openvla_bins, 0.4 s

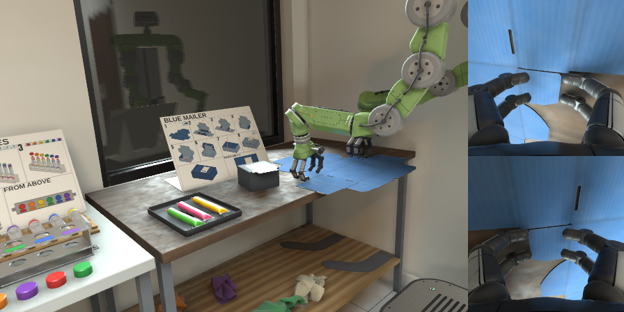R 558 10 1567, -12 99 10, -77 -3 -64, 47, tips 18 -32 131, 18 31 130, -18 31 130, -18 -31 130. L 293 78 1365, 24 90 37, -74 42 -53, 46, tips 18 31 130, 18 -31 130, -18 -31 130, -18 31 130. Base. Camera 426, -7 -97 -24

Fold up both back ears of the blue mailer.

128 128 127 128 128 128 96 128 128 128 128 128 128 128 128 128 128 128 128 128 128 128 129 130 127 103 129 128 128 128 128 128 128 128 128 128 128 129 128 128 128
